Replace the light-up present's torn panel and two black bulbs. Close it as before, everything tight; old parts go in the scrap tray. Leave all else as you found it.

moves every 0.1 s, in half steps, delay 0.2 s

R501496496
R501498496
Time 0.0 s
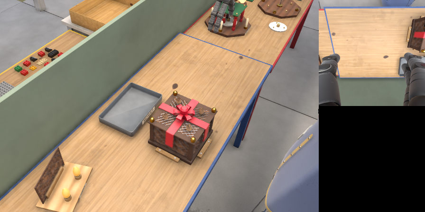C546 R580686581500600500441500419152t500408677i515590678m485590678e688593554

Re499500509
Re500494514
R500498497e500488517
Re501486520
Re501486520
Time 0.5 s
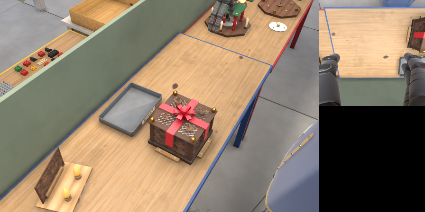C546 R580686581500600500441500419152t500408677i515590678m485590678e688592554

Re501484520
Re501484520
R502496497e501484520
Re502488518
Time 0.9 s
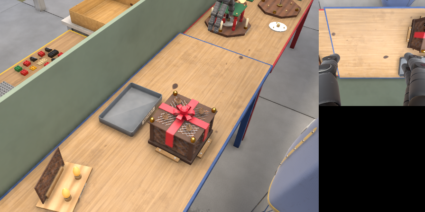C546 R580686581500600500441500419152t500408677i515590678m485590678e688588558

R501494496e500492514
Re499496509
hold
hold
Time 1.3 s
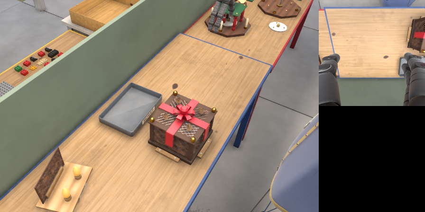C546 R580686581500600500441500419152t500408677i515590678m485590678e688584561

hold
B500502500
B500510499
B499521499
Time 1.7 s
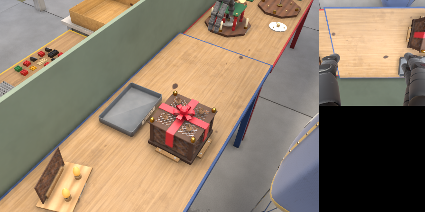C546 R580686581500600500441500419152t500408677i515590678m485590678e688584561

B499531498
B499540498
R499496494 B498550497
B498558497
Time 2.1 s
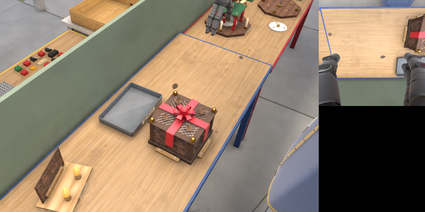C546 R575685573500600500441500420152t500408677i515590678m485590678e684583554

B498563496
B498566496
B498569496
B498569496
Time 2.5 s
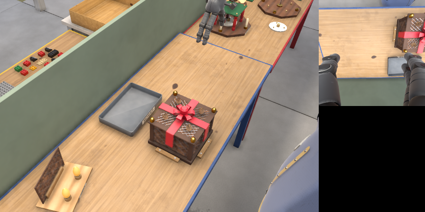C546 R563685554500600500440500420152t500408677i515590678m485590678e672583534

B498567496
B498564497
B498558497
B498550497
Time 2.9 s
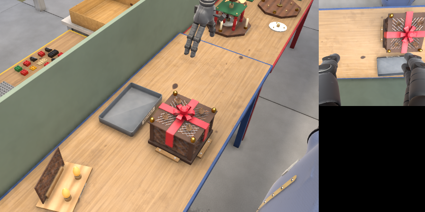C546 R547685528500600500439500421152t500408677i515590678m485590678e654584505

B499543498
B499532499
B499522499
B500511499
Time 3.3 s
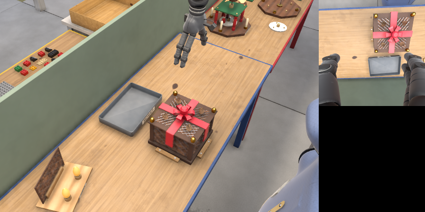C546 R537685514500600500438500421152t500408677i515590678m485590678e645584490

hold
hold
hold
hold
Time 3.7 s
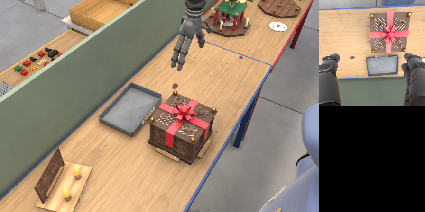C546 R536686513500600500438500422152t500408677i515590678m485590678e643584488

R512508484507488507500t500501500i500499500m500499500
R527522475513474516500t500510500i500490500m500490500
R545534471515464523500t500512500i500488500m500488500
R550538467516458526500t500511499i500489499m500489499
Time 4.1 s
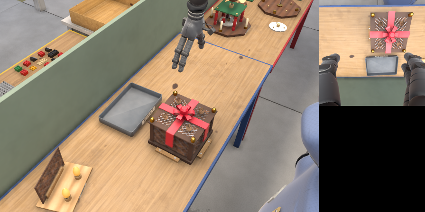C546 R538688510494600504445501416152t500412677i515587679m485587679e652586489

R546538466515458528500t500508499i500490499m500490499
R538534470512462525500t500506500i500489500m500489500e624588519
R534532473507466525500t500506500i500488500m500488500e616596516
R533530474505468523500t500506500i500488500m500488500e614616519
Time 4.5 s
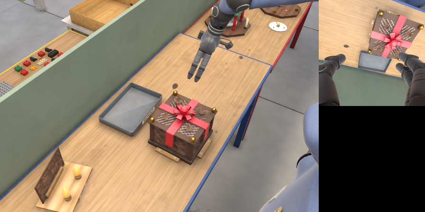C546 R547696505476596510469502405126t500424676i515573678m485573678e672597492

R532526476505470521500t500507500i500495500m500495500e601630523
R529522479503474520500t500508500i500495500m500495500e586630517
R524520483502476518500t500509500e575628511
R523520482501478516500t500499500e567638513
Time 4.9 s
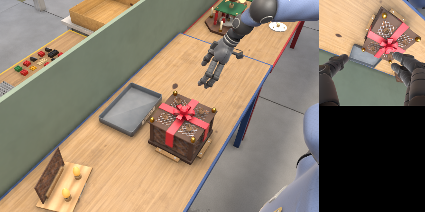C546 R553702501458591507491504400107t500432677i515561678m485561678e695619496

R523522482501478516500t500511501i500488500m500488500
R520518485501480516500t500503500i500499500m500499500
R520516485500482514500t500504500i500498500m500498500
R515512486500486510500t500499499i500505500m500505500
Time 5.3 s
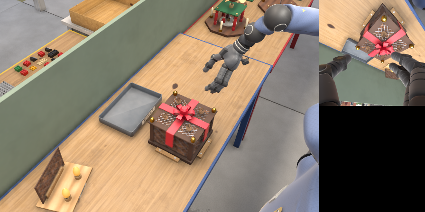C546 R558707498447585500507505400091t500440677i515554678m485554678e709646498

R507508490501492506500
hold
hold
hold
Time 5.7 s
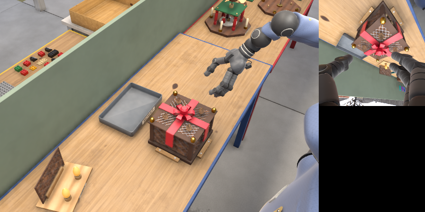C546 R560710496441581495515506401094t500441677i515557678m485557678e713672499

hold
hold
R501494496
R499492494
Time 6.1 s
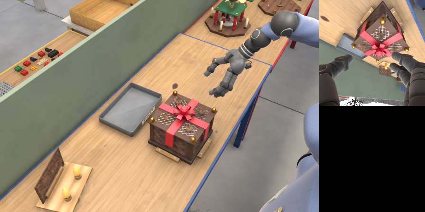C546 R560710496441581496515506401095t500441676i515558678m485558678e713672499

hold
hold
R500498497
hold
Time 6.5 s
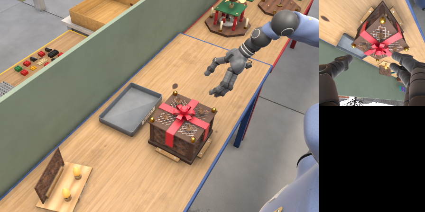C546 R560709495442581496515506401095t500441676i515558678m485558678e713671499

hold
R498498496500498500500
R499498494500496500500
R499500494502496501500
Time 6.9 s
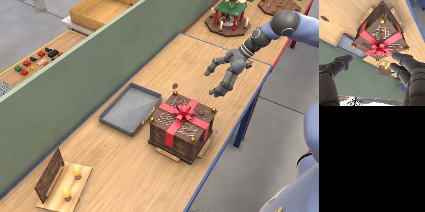C546 R560709496441581495515505401095t500441676i515558678m485558678e713671499

R497500493503494502500
R497502493503492502500
R496504492503490502500
R494506491505490503500
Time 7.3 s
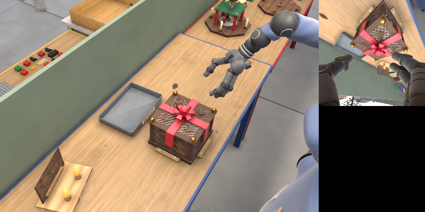C546 R560710495441580494519507402095t500441676i515558678m485558678e713672499

R494504488505488503500e497542505
R492504487505486503500e493546507
R489506485507484505500e490550507
R485508482509482504500e487550508
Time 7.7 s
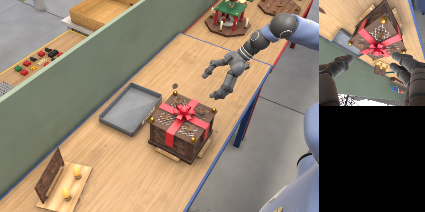C546 R559712493440579492527510404095t500441676i515558678m485558678e713676500

R485506482509482504500e483552510
R482506480508482506500e484552508
R479504481508480506500e480548511
R481506479508480506500e481548509
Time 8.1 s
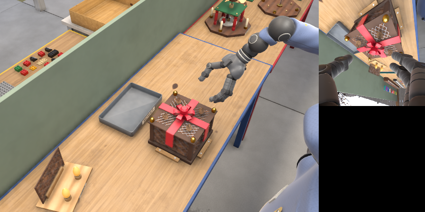C546 R557714491439578489538516409095t500441676i515558678m485558678e712680501

R477504477508480506500e478546511
R477504477508480506500
R475500477508480506500
R477502477508482506500e485520507
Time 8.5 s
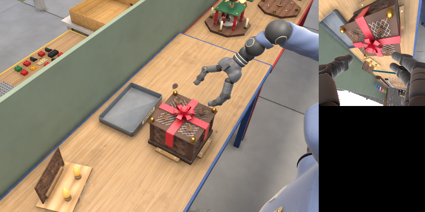C546 R553716487437576484550524416095t500441676i515558678m485558678e708688503

R477502477509482504500e488510506
R480502476509482504500e488504506
R480500476508484506500e493508503
R483500478507484505500e496504502
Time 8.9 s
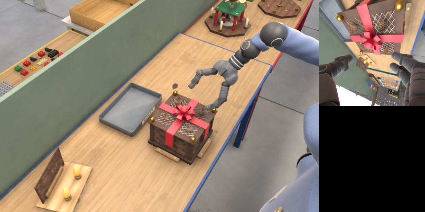C546 R548717482437575480560531426095t500441676i515558678m485558678e702694505

R485500480507486505500e493500503
R485498482507488505500e493500503
R487498484505488503500e496498502
R488498486505490503500e496496502
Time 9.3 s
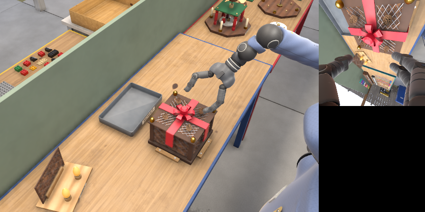C546 R545717478437574477566537435095t500441676i515558678m485558678e697697507

R491498489503492502500e503494500
R494498491e507494497
R497496493502498501500
R499496494
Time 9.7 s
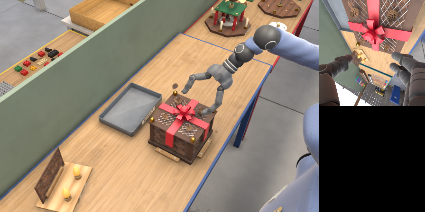C546 R543718476437573475570540441095t500441676i515558678m485558678e694698509

hold
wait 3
R498496496
hold
hold
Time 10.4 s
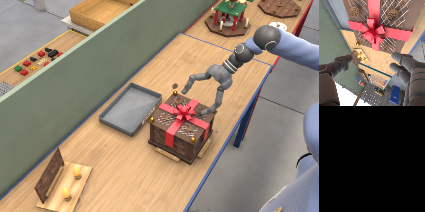C546 R542717476437573475570541441095t500441676i515558678m485558678e694698509

hold
R504498498503500492500e488496506
R508498499505500486500e467496516
R506500499506500485500
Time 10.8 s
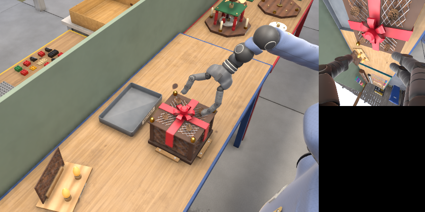C546 R542717476437573475570540441095t500441676i515558678m485558678e694698509

R507500497506500487500e469498512
R507498497505500489500e479488509
R507496497504498488500e486472510
R507498497505498486500e490460510
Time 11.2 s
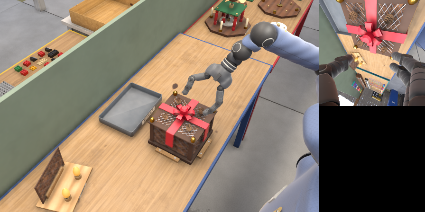C546 R544718476444580478573536442095t500441676i515558678m485558678e686699512

R506496499505500489500e494452508
R504498498505500489500e498452506
R506498499504500491500e503458502
R506496499504500491500e504458501
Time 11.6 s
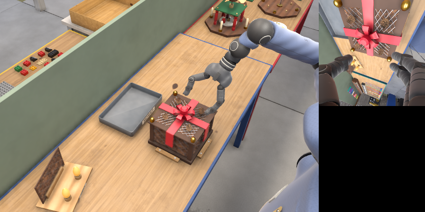C546 R545718477451585480576532444095t500441676i515558678m485558678e682691515

R506498499504500491500e502458501
R504498498504500491500
R504498498503500492500
R506500499503500492500
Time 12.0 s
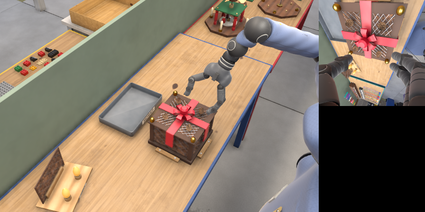C546 R547718477456588483579528445095t500441676i515558678m485558678e680682516

R506498499504500491500e508442499
R505498496504500491500e505438496
R507498497504500488500e501438498
R507498500504500488500e500442497
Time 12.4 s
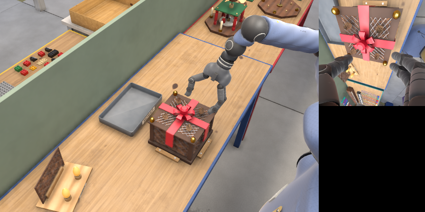C546 R548719478462591485580525445095t500441676i515558678m485558678e678675517

R507496500505500489500e495446497
R507498497505500489500e492450497
R507496497505500489500e494454498
R506498499504500488500e487456498
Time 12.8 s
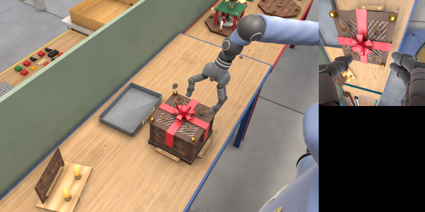C546 R549719478469594488582520446095t500441676i515558678m485558678e676661517

R507498500505500486500e482442495
R508500499506500485500e477436494
R508498499507500483500e475436494
R510500500508500481500e465428490
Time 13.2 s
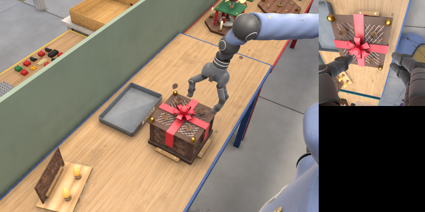C546 R551719479478597491583514447095t500441676i515558678m485558678e671648516

R513500502510500475500e452410485
R514500500510500475500e448412483
R510498500509500480500e456432486
R507498500506500487500e474460492
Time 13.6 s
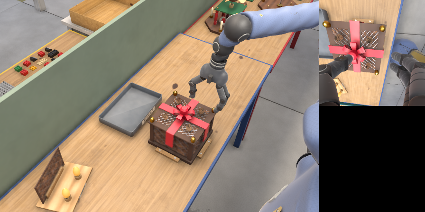C546 R554720480493600496585504447095t500441676i515558678m485558678e661631513

hold
hold
hold
hold
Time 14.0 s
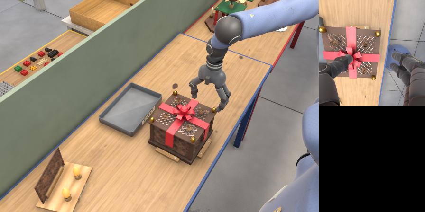C546 R555720480500600500585500447095t500441676i515558678m485558678e658625512

R499516494e501498498
R498536496e500494497
R498550499e498506503
R498554499e498522510
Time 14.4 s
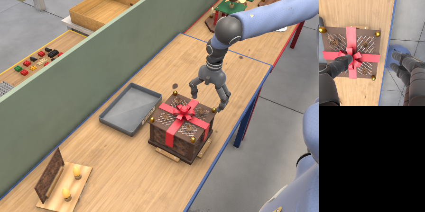C546 R555722480500600500585500447095t500441676i515558678m485558678e657624511

R501554498e496530512
R500548500e498528510
R495536507
R489524512
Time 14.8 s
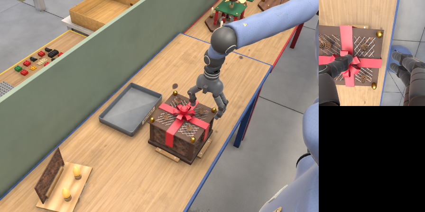C546 R555735481501600500585499447095t500441676i515558678m485558678e654627513

R483512517
R480504518
R485498511t500498500
hold
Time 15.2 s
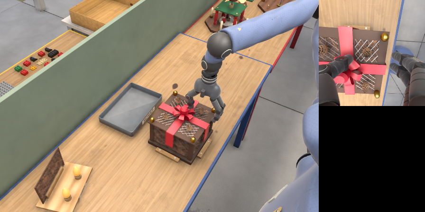C546 R553740483500600500585500447094t500442676i515558678m485558678e652629514

hold
Rt500497500
R498496499
R482496505
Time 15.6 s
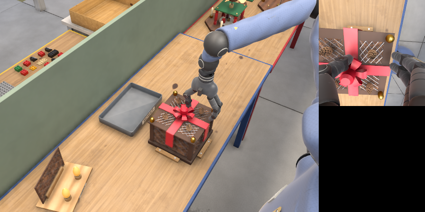C546 R551740485500600500585500447094t500441676i515558678m485558678e651629514

R465496507
R442498498
R429498482e428480498
R432496457e423476495
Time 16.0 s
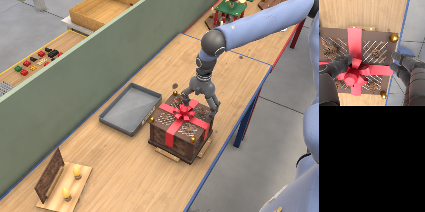C546 R547740486500600500585500447095t500441677i515558678m485558678e648628514

R449496437e435484495
R478496423e456492496
R508496420e482494497
R536496428t500500501e510500500
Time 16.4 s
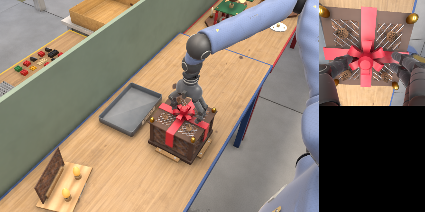C546 R534740479501600500585499447096t500439676i515558678m485558678e631623513

R558498443t500501501e537508504
R574498469t500502501e564516506
R579496495t500503500
R572498526t500504500
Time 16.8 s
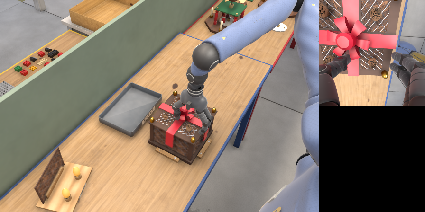C546 R540740465500600501585500447098t500437677i515558678m485558678e631622512

R556498552
R530498568t500503500e568530504
R505498577e540518502
R472498571t500500499e503506502
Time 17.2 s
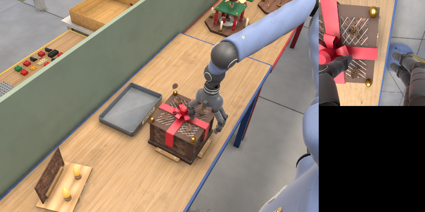C546 R554740469499600500585501447095t500440677i515558678m485558678e649628514

R448498559
R431496532503500500500t500497499
R421496505t500496500
R424496473t500496500e418480498
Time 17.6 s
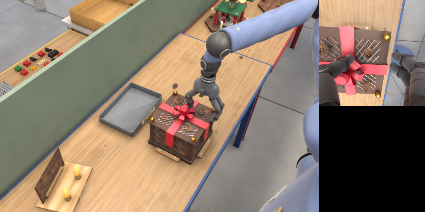C546 R551740485500600499585499447091t500445677i515558678m485558678e651629514

R435498447t500496500e423480495
R462496429e443484494
R486496419e463492496
R518496422e491496499
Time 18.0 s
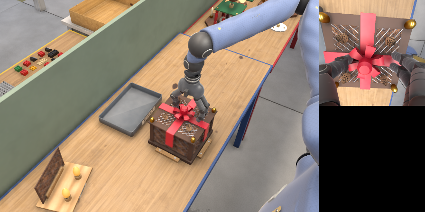C546 R534740480501600500585500447096t500440676i515558678m485558678e631623513

R544498431e516502502
R565496453t500501500e548510505
R575498477t500502501e573520508
R576498510t500503501e590528507
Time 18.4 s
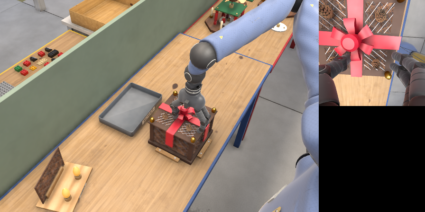C546 R538740466500600501585500447098t500438676i515558678m485558678e630622513

R568498536e595534508
R547498558t500503500e584534506
R522498572e561530504
R491498575e525520503
